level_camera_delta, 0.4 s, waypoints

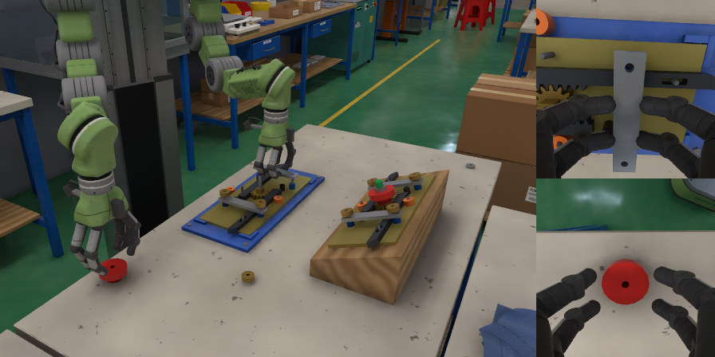R -302 546 744, 0 100 0, 48 0 87, 55, tips 18 -35 146, 18 35 146, -18 35 146, -18 -35 147. L 21 549 1110, 0 100 0, 49 0 87, 19, tips 19 19 129, 18 -16 130, -18 -17 130, -18 18 130. Base. Camera 598, 0 45 89, 100 0 0

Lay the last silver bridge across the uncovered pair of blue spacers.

R500500501500500500501t500500500i500500500m500500500r500500500 L500508500500500500485t500495497i500509495m500511495r500489495 B500500500
